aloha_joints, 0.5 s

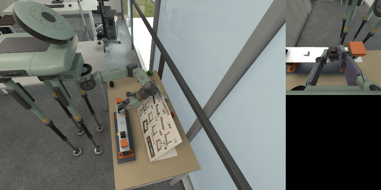R joints -20 88 70 102 36 106 78, 472 -250 197, -76 -5 -65, -6 100 0, 29. Torso joints 621. Base. Camera 510 -777 939, 12 64 -76, 99 -14 4
[-0.349, 1.528, 1.230, 1.781, 0.636, 1.848, 1.355, 0.24, 0.621, 0.000, 0.000, 0.000]

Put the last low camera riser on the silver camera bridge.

[-0.347, 1.533, 1.226, 1.782, 0.633, 1.847, 1.351, 0.35, 0.621, 0.000, 0.000, 0.000]
